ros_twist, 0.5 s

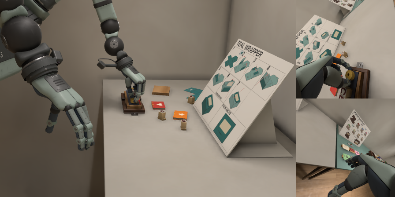R 483 -380 175, 0 0 -100, 94 -34 0, 81, tips 13 -10 103, 18 89 104, 3 90 105, -11 90 102. L 467 245 47, 0 0 -100, -95 30 0, 4, tips 1 -27 104, 24 -50 105, 5 -37 59, -8 -35 53. Base. Camera 738 -972 461, -17 93 -31, 98 19 4

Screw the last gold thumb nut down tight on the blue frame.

right_twist: {linear: {x: 0.000, y: 0.000, z: 0.000}, angular: {x: 0.00, y: 0.00, z: 0.00}}
right_gripper: {position: 0.081}
right_thumb: {thumb_x: 0.000, thumb_y: 0.000, thumb_z: 0.000}
right_index: {index_x: 0.000, index_y: 0.000, index_z: 0.000}
right_middle: {middle_x: 0.000, middle_y: 0.000, middle_z: 0.000}
right_ring: {ring_x: 0.000, ring_y: 0.000, ring_z: 0.000}
left_twist: {linear: {x: 0.000, y: 0.000, z: 0.000}, angular: {x: 0.00, y: 0.00, z: 0.00}}
left_gripper: {position: 0.016}
left_thumb: {thumb_x: 0.019, thumb_y: 0.019, thumb_z: 0.000}
left_index: {index_x: -0.017, index_y: -0.020, index_z: 0.000}
left_middle: {middle_x: 0.000, middle_y: 0.000, middle_z: 0.000}
left_ring: {ring_x: 0.000, ring_y: 0.000, ring_z: 0.000}
cmd_vel: {linear: {x: 0.000, y: 0.000}, angular: {z: 0.000}}
